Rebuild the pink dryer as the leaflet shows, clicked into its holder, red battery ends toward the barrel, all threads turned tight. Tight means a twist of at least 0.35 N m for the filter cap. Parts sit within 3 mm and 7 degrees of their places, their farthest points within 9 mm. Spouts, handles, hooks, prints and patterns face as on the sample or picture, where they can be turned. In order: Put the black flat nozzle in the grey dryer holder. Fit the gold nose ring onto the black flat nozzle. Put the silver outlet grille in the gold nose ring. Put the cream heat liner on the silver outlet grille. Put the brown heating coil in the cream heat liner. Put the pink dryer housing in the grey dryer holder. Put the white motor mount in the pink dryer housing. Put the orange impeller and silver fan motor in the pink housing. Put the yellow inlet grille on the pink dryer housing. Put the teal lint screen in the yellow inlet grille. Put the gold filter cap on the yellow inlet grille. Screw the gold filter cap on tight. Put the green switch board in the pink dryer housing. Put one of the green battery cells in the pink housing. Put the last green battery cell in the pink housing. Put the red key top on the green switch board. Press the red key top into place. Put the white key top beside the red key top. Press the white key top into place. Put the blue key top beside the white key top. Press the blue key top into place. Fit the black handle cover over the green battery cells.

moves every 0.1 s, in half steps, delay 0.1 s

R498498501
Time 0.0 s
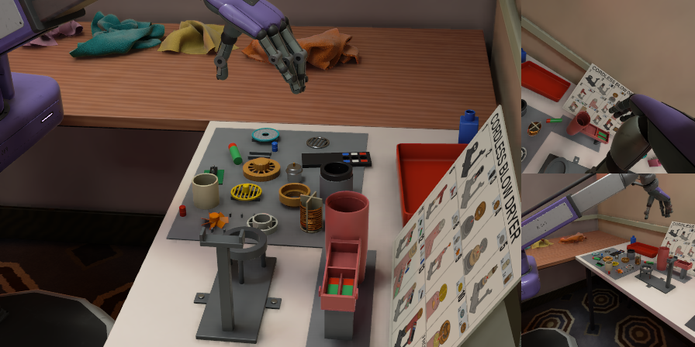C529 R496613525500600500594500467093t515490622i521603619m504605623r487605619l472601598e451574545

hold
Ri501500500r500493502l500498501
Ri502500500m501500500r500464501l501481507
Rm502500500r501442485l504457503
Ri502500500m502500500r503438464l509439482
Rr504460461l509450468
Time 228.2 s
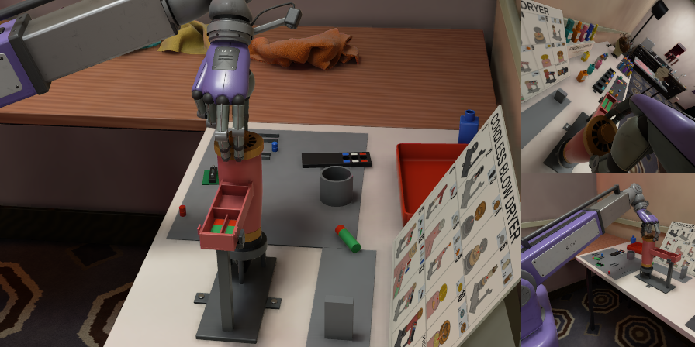C529 R486637525500600501484501401062t515508623i524585623m505585623r492529565l484531556e463594551

R503498498t502520497i499488500m500489498r500500499
R503498498498498501500t499500500i501500500m499500500r500499500
R503498498498492501500t500499500i501501500m500501500r499500500
R501498497500458500500r500501500
R499500498500422500500t502500500i500501500m501500500r500501500
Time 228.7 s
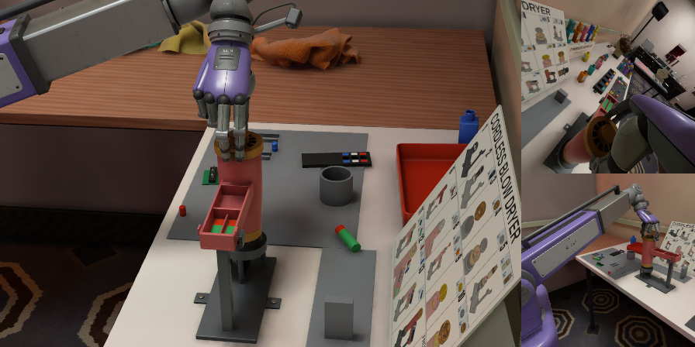C529 R487637525500600500485500401066t513506623i524587623m504586623r492528565l484531557e463595551

R496500498499400498500t501499500i500501500m500501500r500500499
R497498499499394498500t501495500i500505500m500505500r500500501l500500502
R497498499501392497500t500493499i500507499m501509500r499500503l499500506
R497498499502392499500t500496499i500505499m501506500l499501510
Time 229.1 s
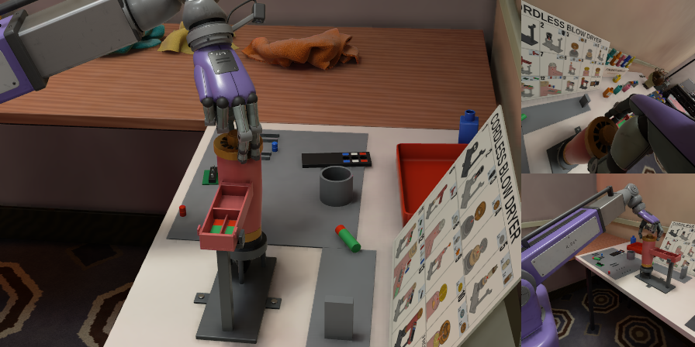C529 R487637525499600500552500415072t515503623i524590623m505590623r493529566l483531557e444596544

R496498498502392499500t500500499i500501500m501502500r499502508l499501507
R498498497501390497500
R498498497501392497500r499502506l500501502
R499498498502392499500t500501500l500501502
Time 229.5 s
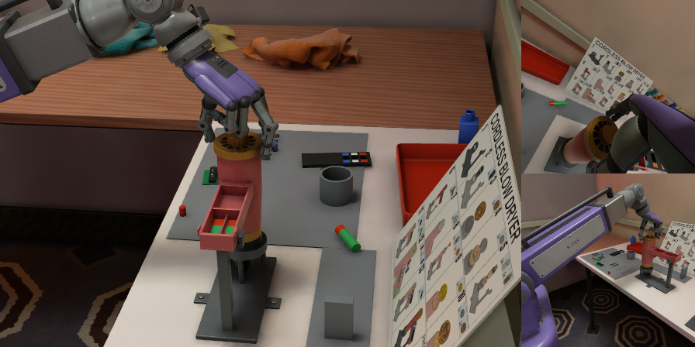C529 R487638525499600500593501463078t515501622i524593622m506594623r492530573l482531565e436596533

R499498498502392499500r500501503l500501505
R499498498502392499500r500500502
R499498498502392499500l500500504
R499496498503398501500
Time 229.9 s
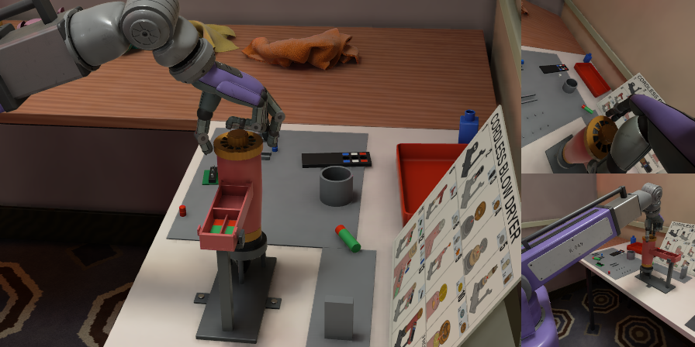C529 R487638525500600499594501535076t515502622i524593622m506594623r491531578l482532569e439596517

R499496498503432501500
R498498497503470501500
hold
R497498499
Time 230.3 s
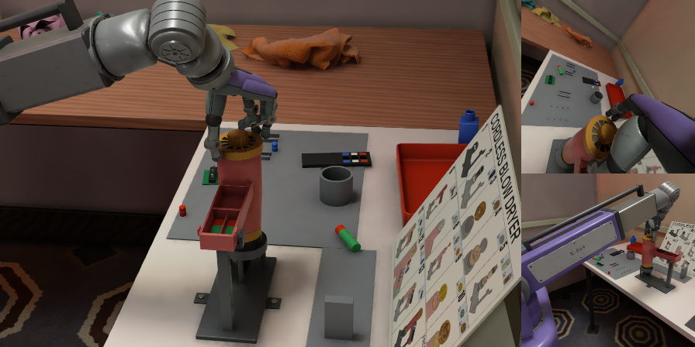C529 R487637525500600500566500575076t515502622i524593622m506594623r491531579l482532570e448595508

hold
Rt500503500i500496501m500497500
Rt500505500i500495501m500496500
Ri500495501m500496500
Rt500504500i500496500m500496500
